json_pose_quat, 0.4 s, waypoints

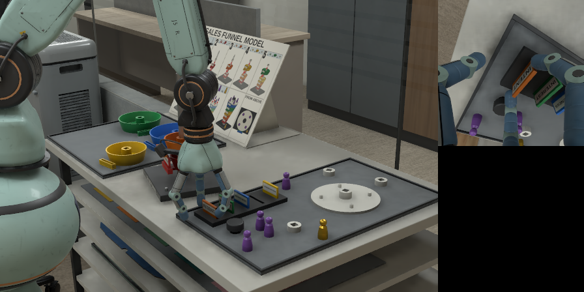R 287 -166 818, 1 -1 -100, 100 3 1, 61, tips 0 -43 147, 32 18 147, -31 18 147. Base. Camera -327 -1188 1389, 51 79 -34, 83 -55 -3
{"arm": {"position": [0.287, -0.166, 0.818], "rotation": [0.005, 0.698, 0.717, 0.001], "gripper": 0.061, "thumb": [0.000, -0.043, 0.147], "index": [0.032, 0.018, 0.147], "middle": [-0.031, 0.018, 0.147]}, "base": [0.000, 0.000, 0.000]}

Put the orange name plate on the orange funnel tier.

{"arm": {"gripper": 0.044, "thumb": [0.000, -0.043, 0.146], "index": [0.022, 0.013, 0.146], "middle": [-0.015, 0.013, 0.144]}}
